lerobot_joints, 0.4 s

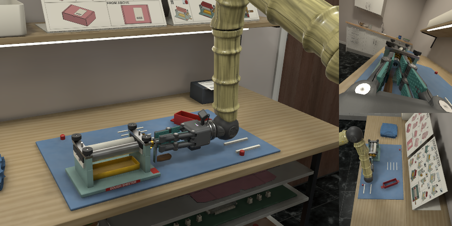R joints 152 58 -67 114 90 -98 3, 377 -720 89, 97 23 0, 23 -97 2, 17. Torso joints 605. Base. Camera 653 220 562, -28 -89 -37, -96 29 3
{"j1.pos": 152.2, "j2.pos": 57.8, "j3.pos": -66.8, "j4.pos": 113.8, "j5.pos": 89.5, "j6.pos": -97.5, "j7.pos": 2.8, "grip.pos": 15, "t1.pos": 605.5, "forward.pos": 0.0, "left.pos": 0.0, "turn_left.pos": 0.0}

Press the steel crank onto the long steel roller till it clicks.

{"j1.pos": 152.3, "j2.pos": 57.7, "j3.pos": -66.4, "j4.pos": 113.9, "j5.pos": 89.8, "j6.pos": -97.0, "j7.pos": 2.8, "grip.pos": 8, "t1.pos": 605.5, "forward.pos": 0.0, "left.pos": 0.0, "turn_left.pos": 0.0}
